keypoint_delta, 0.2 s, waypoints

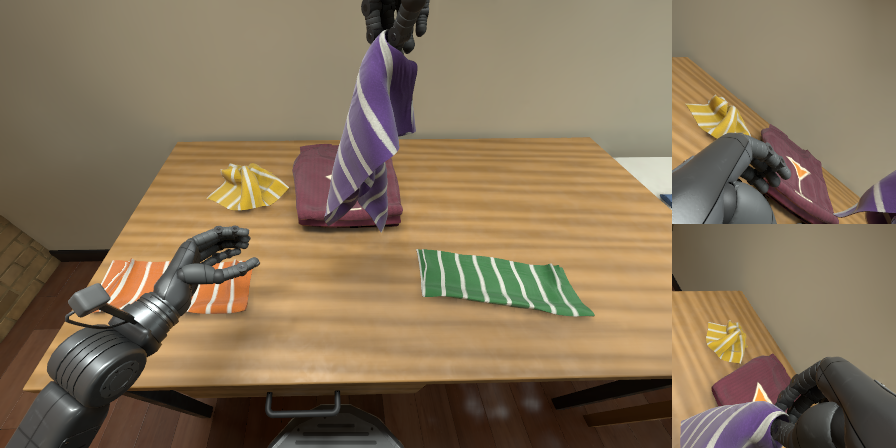R 61 102 341, 0 100 0, -48 0 88, 0, tips 17 43 124, 21 59 124, 4 53 126, -12 51 122, -28 53 109. L -150 373 264, 89 17 43, 44 0 -90, 46, tips 14 -17 125, 21 -77 125, 4 -77 125, -12 -78 122, -28 -80 109. Base. Head 0 46. Camera 1374, 0 76 65, 100 0 0

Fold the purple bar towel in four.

R500500500500500500500500500t502525487i499489496m501489495r500501500l500500500 L500500500502499495498499504t500500500i500501500m500501500r500500500l500500500 B500500500
